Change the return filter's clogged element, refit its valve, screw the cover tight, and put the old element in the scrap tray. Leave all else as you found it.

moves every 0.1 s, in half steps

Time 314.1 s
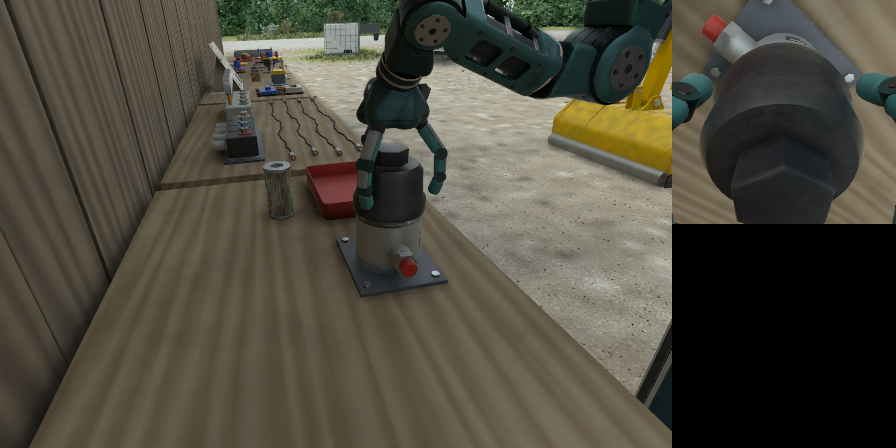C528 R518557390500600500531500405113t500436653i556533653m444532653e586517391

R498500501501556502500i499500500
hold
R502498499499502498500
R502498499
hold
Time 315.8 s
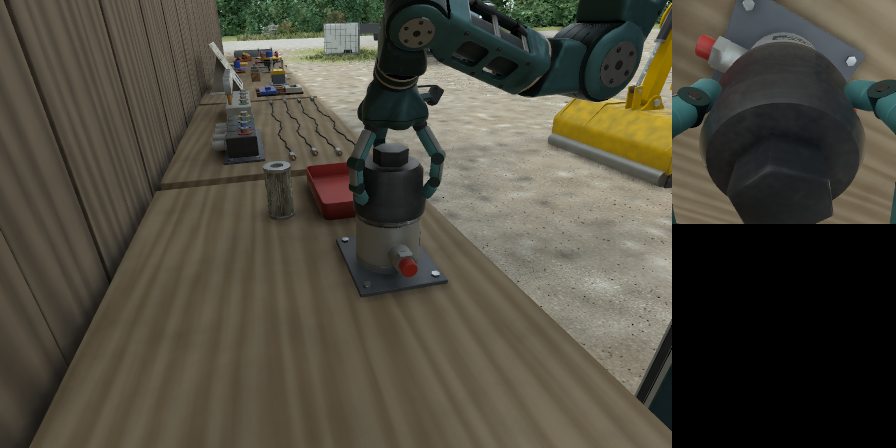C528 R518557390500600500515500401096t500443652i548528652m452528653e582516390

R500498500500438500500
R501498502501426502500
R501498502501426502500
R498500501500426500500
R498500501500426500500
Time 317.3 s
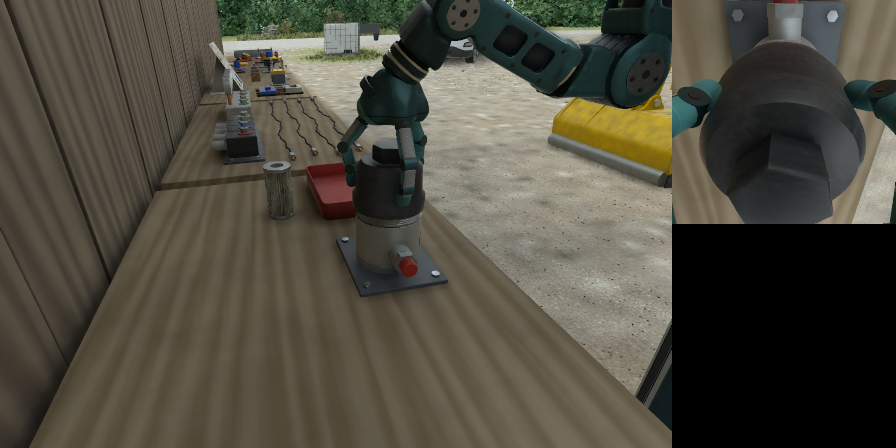C528 R518556390500600500595500470096t500443652i548528652m452528653e596519395

R500494500i456476486m543476486
R500478500i456477486m543476486
R500458500i456477486m543476486
R501432497i456477485
R500418488i456477485
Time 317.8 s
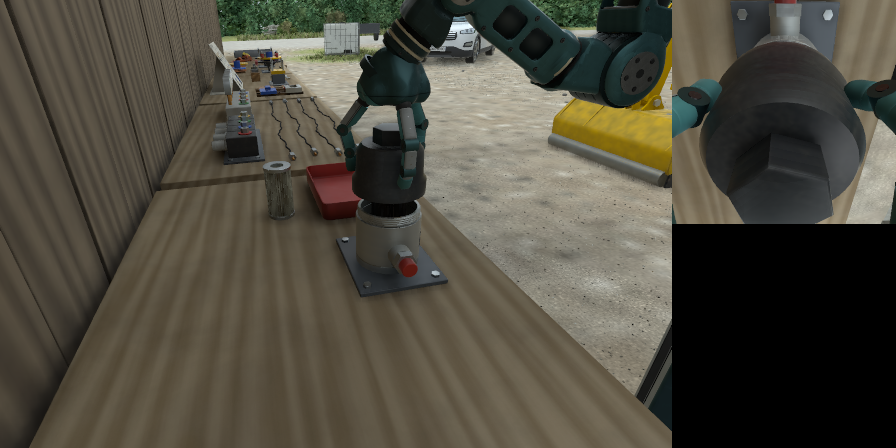C528 R518547390500600500595500470096t500443652i548528652m452528653e593519395

R497424462500492500500i456477486m543476486
R496444431500484500500i456477486m543476486
R495480411499478498500i456477486m543476486
R495512399501476497500i456477485
R496528396500476500500i456477485
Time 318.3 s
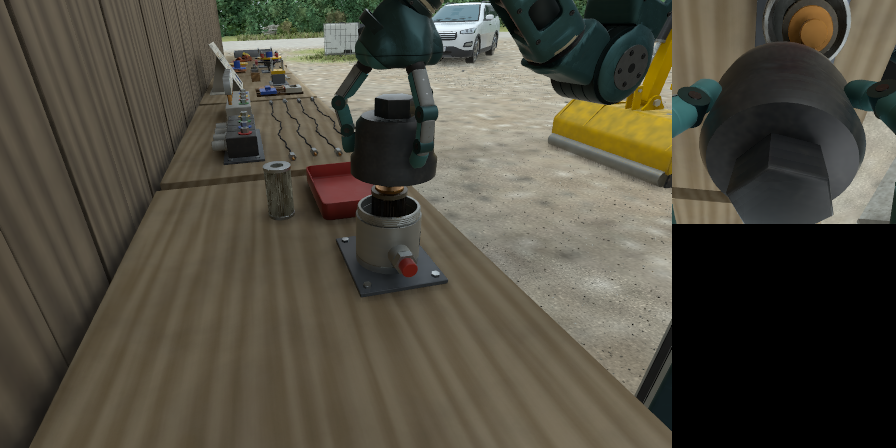C528 R516537371500600500599500485096t500443652i548528652m452528653e585516388

R495530399498476501500i456477486m543476486
R495532399498478501500i456477486m543476486
R495534399498480501500i456477486m543476486
R494546409498482501500i456477485m543476486
R494562421498486501500i456477485m543476486
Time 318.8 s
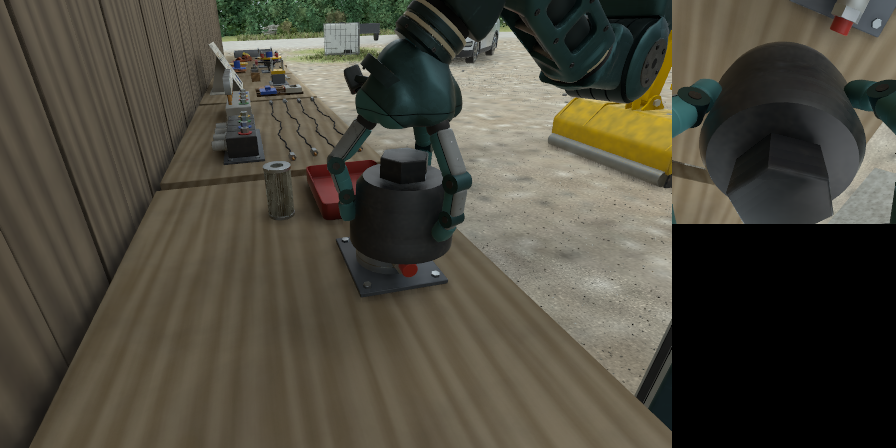C528 R515547344500600500600500505096t500443652i548528652m452528653e583514380

R497582443i456477486m543476486
R498596468498498501500i456478486m543476486
R500602488i456478486m543476486
R500600500498504501500i456478485m543476486
R500582504i456478485m543476486
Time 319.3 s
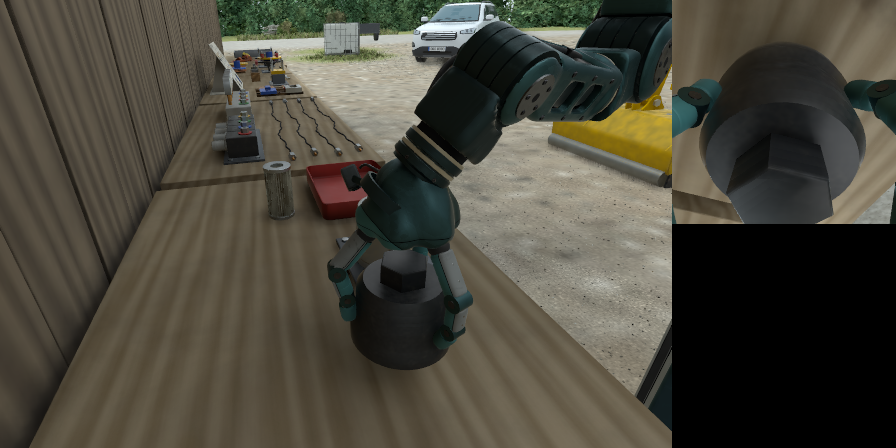C528 R514573335500600500600500507096t500443652i548528652m452528653e584514378

R501556502i456478486m543476486
R501534502i456478486m543476486
R501522502i456478486m543476486
R499512503i456478486m543476486
Ri456478486m543476486
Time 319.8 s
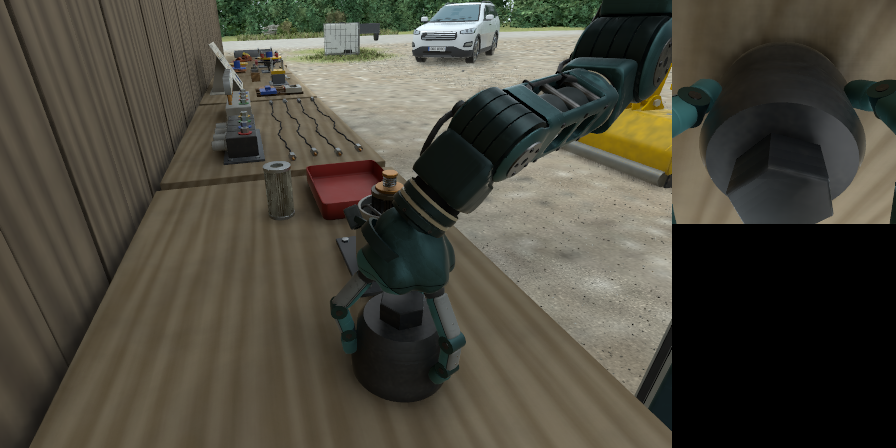C528 R515582335500600500600500506096t500443652i548528652m452528653e583514377

Ri456478486m543476486
Ri455478486m543476486
Rt500525497i465483492m534482492
R500500500500502500500t500509500i488494499m512494499
Rt500499500i501500500m499500500
R502498499500504500500t500499500
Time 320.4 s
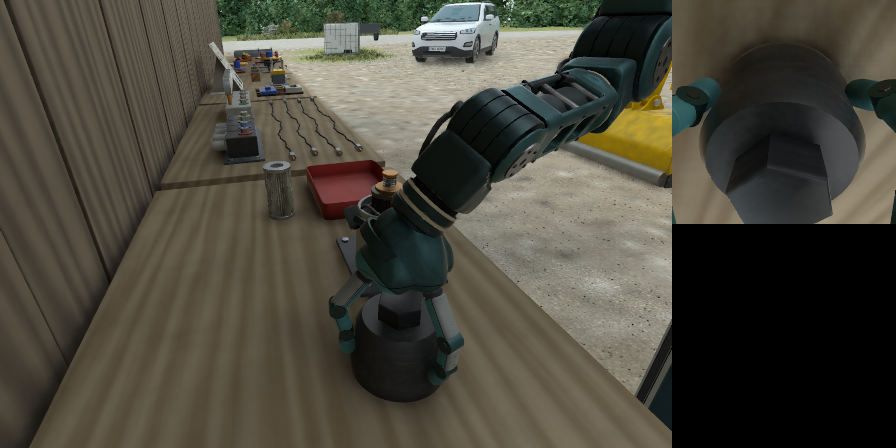C528 R514582336500600500600500505100t500441652i550529652m450529653e583514377

Rt500499500i501501500m499501500
R500498500500502500500t500498500i501501500m499501500
R500494500500502500500t500495500i505503500m495503500
R501470502t500493500i507504500m493504500
R501442502t500496500i505503500m495503500
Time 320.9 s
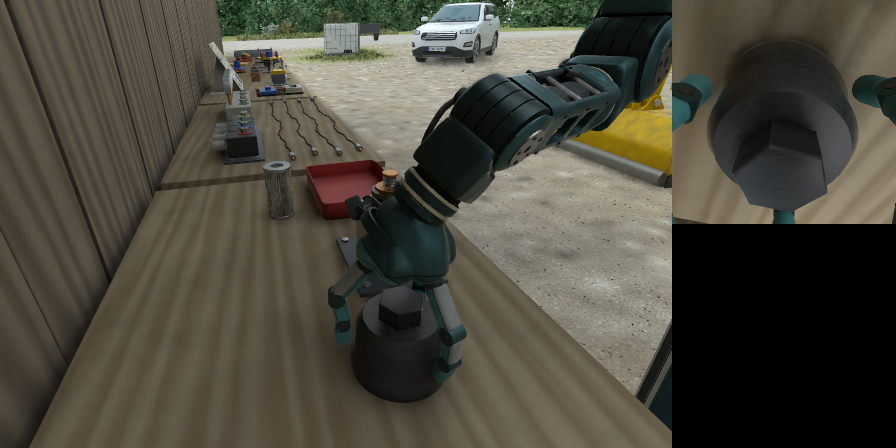C528 R515578335500600500600500503112t500434653i555532653m445532653e583514377

R499416503t500499500
R500400507
R502398525499504498500
R503406546502510499500
R505426571502514499500
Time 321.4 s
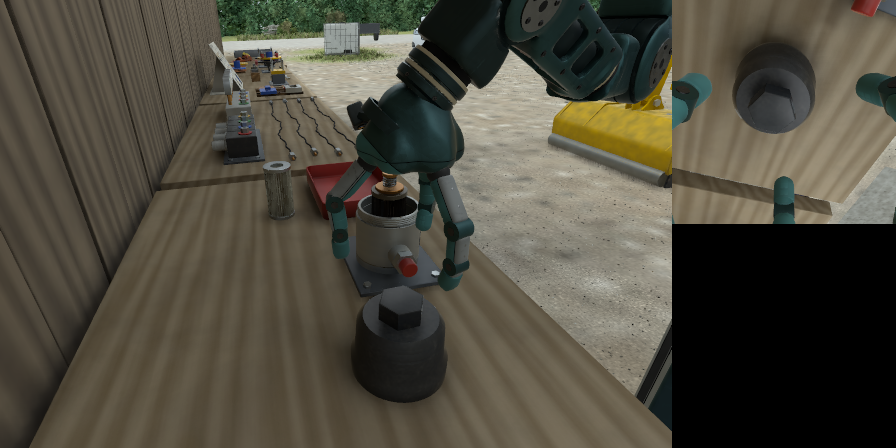C528 R515552343499600500600501498114t500435653i556533652m444533653e584515379

R504446592502520499500
R504460604499524498500
R506466606500526500500
R507468607502528499500
R505470608502528499500
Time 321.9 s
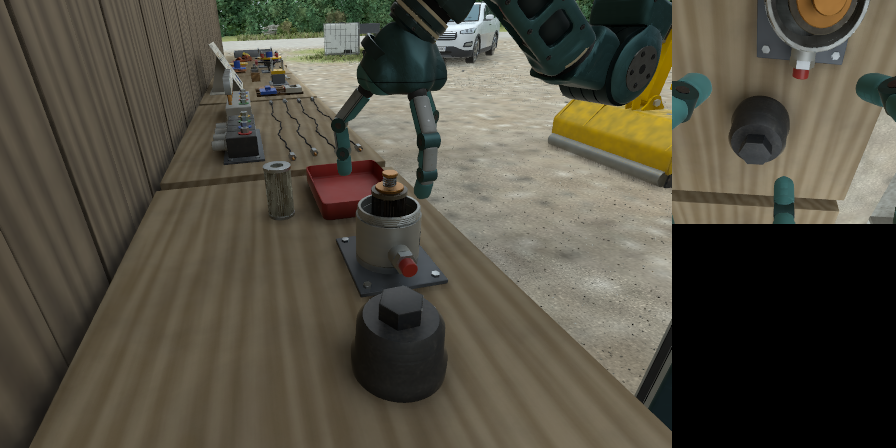C528 R517541371499600499597500475114t500435653i556533652m444533653e587517388

R504472607502530499500
R505478601502530499500
R504502573502520499500
R502526541502512499500
R501524516
